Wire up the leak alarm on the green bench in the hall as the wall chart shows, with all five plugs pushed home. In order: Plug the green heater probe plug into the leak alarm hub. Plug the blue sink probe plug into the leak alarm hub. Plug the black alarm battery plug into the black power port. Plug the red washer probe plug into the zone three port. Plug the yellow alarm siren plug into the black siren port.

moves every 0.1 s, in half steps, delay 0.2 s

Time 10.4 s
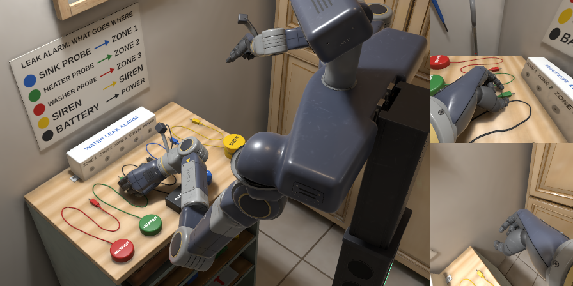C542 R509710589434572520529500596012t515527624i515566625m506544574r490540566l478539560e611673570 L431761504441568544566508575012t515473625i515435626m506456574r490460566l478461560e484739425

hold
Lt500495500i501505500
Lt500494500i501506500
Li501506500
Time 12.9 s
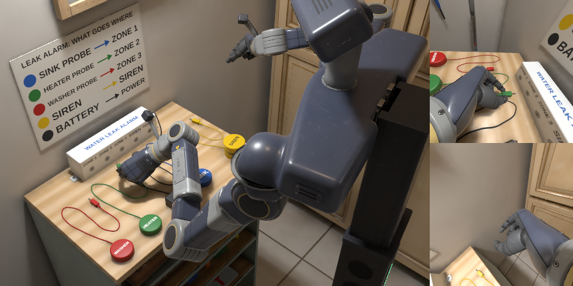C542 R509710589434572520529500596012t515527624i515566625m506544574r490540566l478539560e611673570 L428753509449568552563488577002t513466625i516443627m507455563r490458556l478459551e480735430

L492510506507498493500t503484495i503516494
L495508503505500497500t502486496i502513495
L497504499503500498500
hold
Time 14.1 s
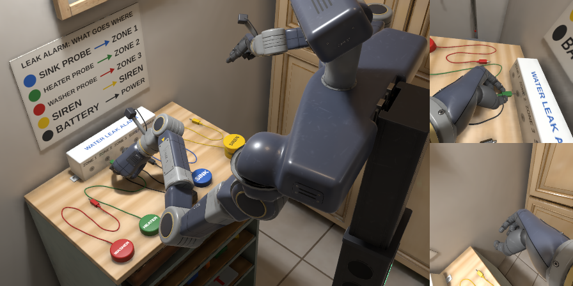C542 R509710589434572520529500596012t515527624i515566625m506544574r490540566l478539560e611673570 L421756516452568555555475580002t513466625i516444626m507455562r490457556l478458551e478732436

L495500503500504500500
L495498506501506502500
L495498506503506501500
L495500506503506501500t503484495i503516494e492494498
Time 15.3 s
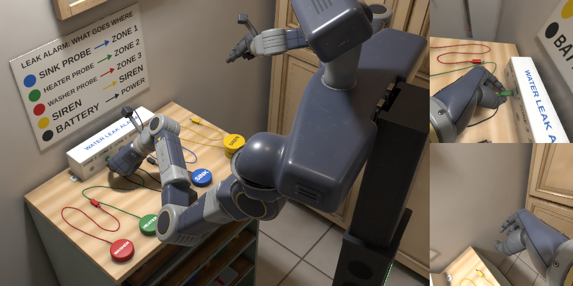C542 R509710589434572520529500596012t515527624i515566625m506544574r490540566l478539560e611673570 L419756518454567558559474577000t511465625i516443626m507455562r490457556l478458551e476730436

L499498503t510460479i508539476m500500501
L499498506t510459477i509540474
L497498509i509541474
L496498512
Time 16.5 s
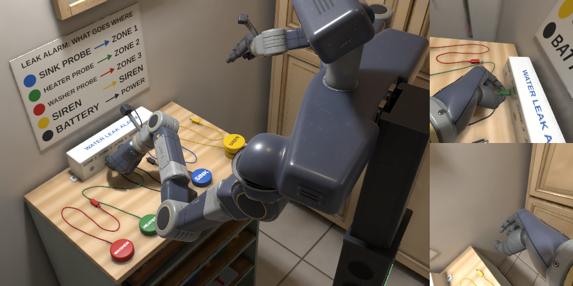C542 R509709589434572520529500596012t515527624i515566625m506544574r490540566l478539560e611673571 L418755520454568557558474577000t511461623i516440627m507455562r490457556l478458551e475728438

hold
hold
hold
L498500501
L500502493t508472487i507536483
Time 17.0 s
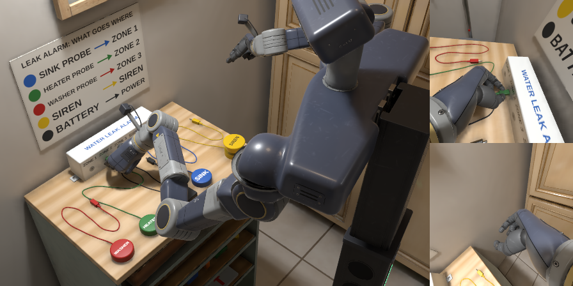C542 R509709589434572520529500596012t515527624i515566625m506544574r490540566l478539560e611673571 L418755520454568557558474577000t509460623i515439627m507455562r490457556l478458551e475728439

L500502493t502490496i502513496
Lt499500500i500499500
Lt499501499i499497500
Lt499502500i499496500
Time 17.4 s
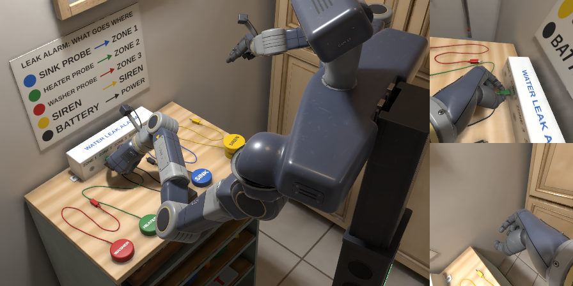C542 R509710589434572520529500596012t515527624i515566625m506544574r490540566l478539560e611673571 L418755520454567558559474577000t510461623i516440627m507455562r490457556l478458551e475729437

L499500496t500503499i499496499
Lt503510501i500493499m500501505r500502504l500501504
Lt505509501i500496499m500501504r500501504l500501503
Li500499499m500501508r500502507l501502506
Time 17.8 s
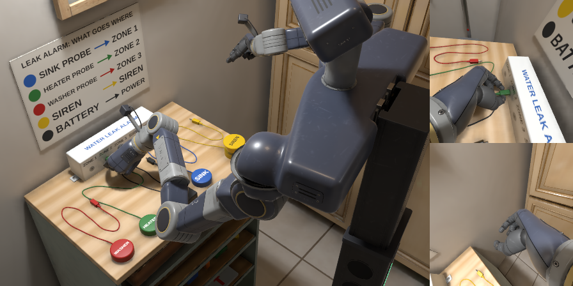C542 R509710589434572520529500596012t515527624i515566625m506544574r490540566l478539560e611673570 L418755520454567558559474576004t509464623i515436627m507455562r490457556l478458551e475729437

Lm500500505r500500504l500500503
Lm500500503r500500504l500500503
Lt501500500i500501500m500500502r500500502l500500502
Lm500500502r500500502
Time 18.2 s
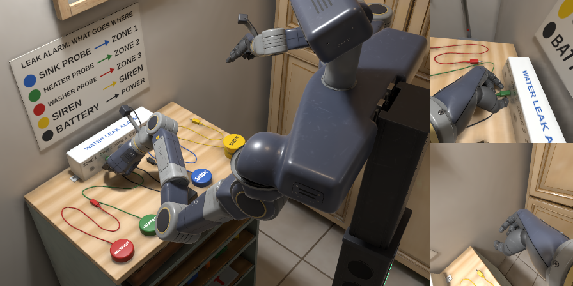C542 R509710589434572520529500596012t515527624i515566625m506544574r490540566l478539560e611673570 L418755519454567558559474577013t514473624i515433625m507457570r490459562l478460556e475729437

hold
Lm499500502r500501501l501500501
L502496496m499500502r500501501
L508480494
L521462495r500500501l500501501
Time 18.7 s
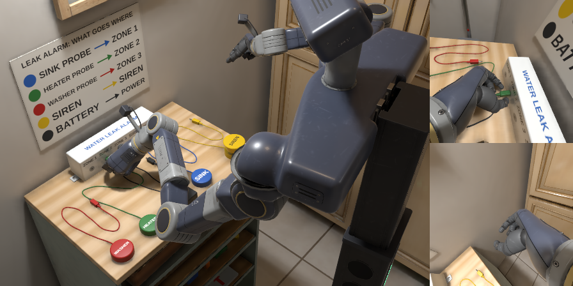C542 R509710589434572520529500596012t515527624i515566625m506544574r490540566l478539560e611673570 L418755519454567558559474577013t515473624i515433625m506457572r490459565l479460559e475729437

L544448504497500502500m500500501
L568442514493502505500e498488526
L584452522491502508500e503486537
L591468529488502511500e513486547
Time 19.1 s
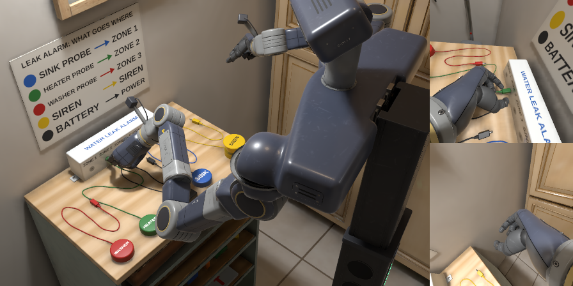C542 R509710589434572520529500596012t515527624i515566625m506544574r490540566l478539560e611673570 L425747520454568557559476577013t515473624i515433625m506457574r490460566l479461560e476729438

L594482534488502511500e520486554
L593492536487502509500e526484555
L591502537487502509500e541492556
L592510538488504511500e563504556
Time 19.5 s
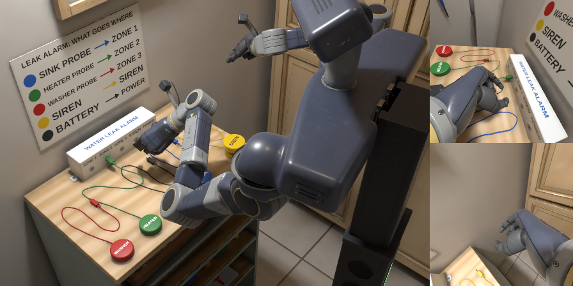C542 R509710589434572520529500596012t515527624i515566625m506544574r490540566l478539560e611673570 L444741527450569552562487577013t515473624i515433625m506457574r490460566l479461560e478726447

L592520538488504511500e579510550
L586528536487502509500e584508544
L569536530488502508500e576508533
L551540521492502506500e561508521
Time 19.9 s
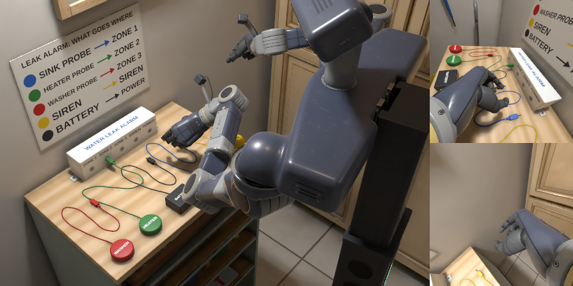C542 R509710589434572520529500596012t515527624i515566625m506544574r490540566l478539560e611673571 L464744536445570546564500577013t515473624i515433625m506457574r490460566l479461560e491726459

L528536509493502505500e538504510
L514528503
L504514499499502503500
L502504499
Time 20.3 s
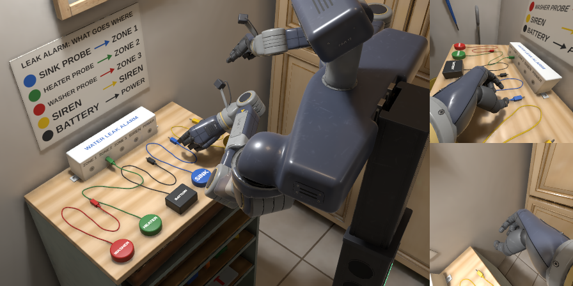C542 R509710589434572520529500596012t515527624i515566625m506544574r490540566l478539560e611673571 L473752540443570542565508576013t515473624i515433625m506457574r490460566l479461560e504728465

L501500497500500500500
hold
L500498500
L490500507
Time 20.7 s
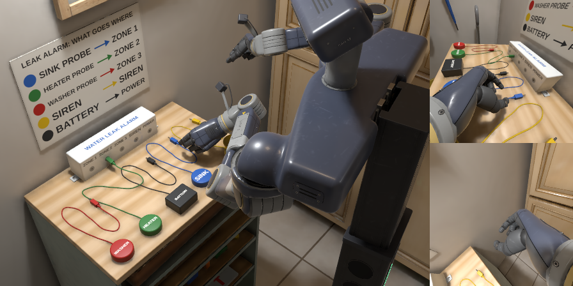C542 R509710589434572520529500596012t515527624i515566625m506544574r490540566l478539560e611673571 L474754540442570542565508575013t515473624i515433625m506457574r490460566l479461560e505728465

L478506518502502499500
L467518526
L461526532
L473526524
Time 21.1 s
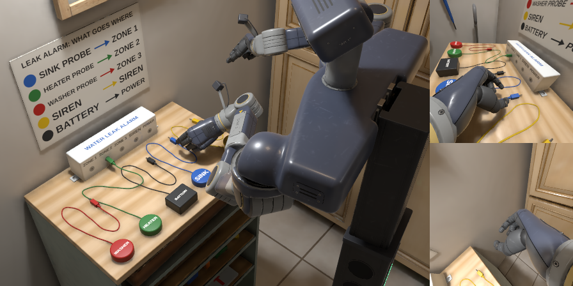C542 R509710589434572520529500596012t515527624i515566625m506544574r490540566l478539560e611673571 L470755543443570543566508575013t515473624i515433625m506457574r490460566l479461560e505726466

L486522512
L497516502
L501510497502502499500
L499506496
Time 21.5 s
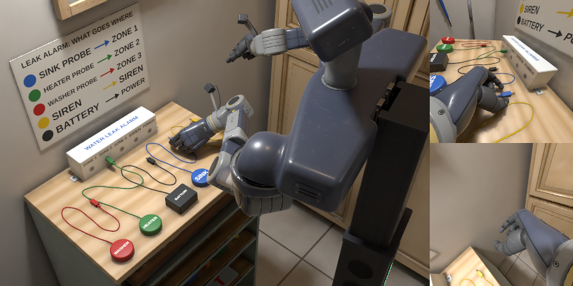C542 R509710589434572520529500596012t515527624i515566625m506544574r490540566l478539560e611673571 L465761548443570543566508575013t515473624i515433625m506457574r490460566l479461560e506722470

hold
hold
L501498497t500497500i500504500
Lt500496500
Li500505500
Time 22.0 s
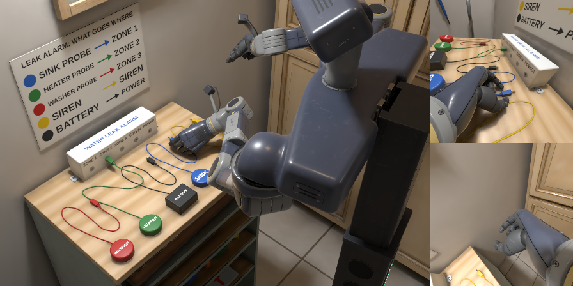C542 R509710589434572520529500596012t515527624i515566625m506544574r490540566l478539560e611673571 L465762548444570543566507575013t515473624i515433625m506457574r490460566l479461560e506722470

Lt500497500i500505500
Lt500497500i501505500
Lt500497500i501505500
Lt500497500i501505500
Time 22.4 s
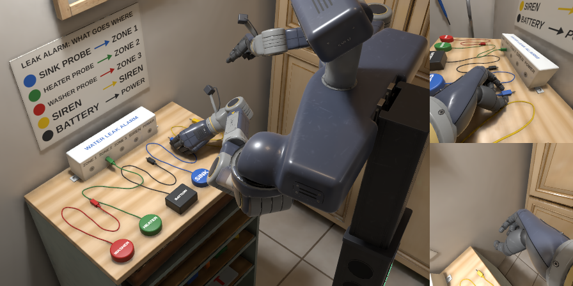C542 R509710589434572520529500596012t515527624i515566625m506544574r490540566l478539560e611673571 L465762548444570543566507575006t515469624i515438625m506457574r490460566l479461560e506722470

Lt500501500i500501500
Lt500493498i501508497m500500499r500500499l500500499
Lt501484494i502516493m500500497r500500497l501500497
Lt502477492i503521491
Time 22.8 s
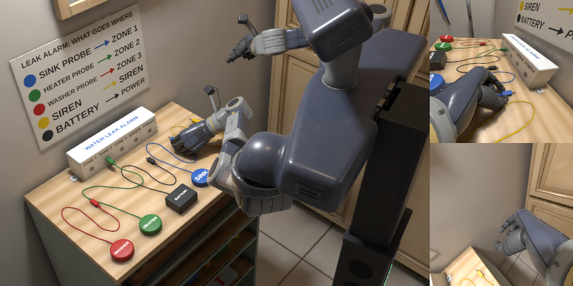C542 R509710589434572520529500596012t515527624i515566625m506544574r490540566l478539560e611673571 L465762548444570543566507575003t515467624i516442626m506457574r490460566l479461560e506722470

Lt503478492i504519492m500500497r500500497l501499497
Li501520491m500500497r500500497l501499497
Lt506480492i493519490m500500497
Lt506483494i491516493m500500497r500500497l500500498
